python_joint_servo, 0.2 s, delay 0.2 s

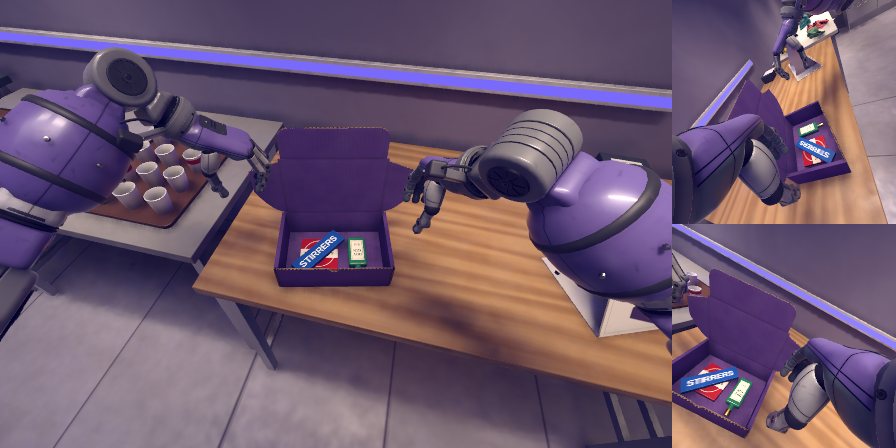R joints 57 44 -37 123 40 -86 55, 482 -135 225, 0 21 -98, 100 0 0, 55, tips 15 11 125, 21 82 126, 4 82 125, -12 82 122. L joints 70 37 -33 85 81 -87 -43, 534 173 230, 0 1 -100, -29 96 0, 47, tips 15 -15 124, 21 -78 126, 4 -78 125, -13 -79 121. Torso joints 481. Base. Head 0 49. Camera 138 0 589, 65 0 -76, 0 -100 0
right.servo_j([0.993, 0.762, -0.650, 2.154, 0.692, -1.493, 0.964])
right.gripper.move(0.055)
right.move_thumb(0.015, 0.011, 0.125)
right.move_index(0.021, 0.082, 0.126)
right.move_middle(0.004, 0.082, 0.125)
right.move_ring(-0.012, 0.082, 0.122)
left.servo_j([1.226, 0.650, -0.580, 1.490, 1.407, -1.521, -0.754])
left.gripper.move(0.047)
left.move_thumb(0.015, -0.015, 0.124)
left.move_index(0.021, -0.078, 0.126)
left.move_middle(0.004, -0.078, 0.125)
left.move_ring(-0.013, -0.079, 0.121)
torso.move(0.481)
base.move(0.000, 0.000, 0.000)
head.move(0.001, 0.860)

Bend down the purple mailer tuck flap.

right.servo_j([0.736, 0.711, -0.589, 2.120, 0.377, -1.228, 1.228])
left.servo_j([1.151, 0.653, -0.545, 1.752, 1.157, -1.329, -0.298])
left.gripper.move(0.038)
left.move_thumb(0.015, -0.020, 0.124)
left.move_index(0.021, -0.073, 0.126)
left.move_middle(0.004, -0.073, 0.125)
left.move_ring(-0.013, -0.074, 0.121)
head.move(0.003, 0.860)
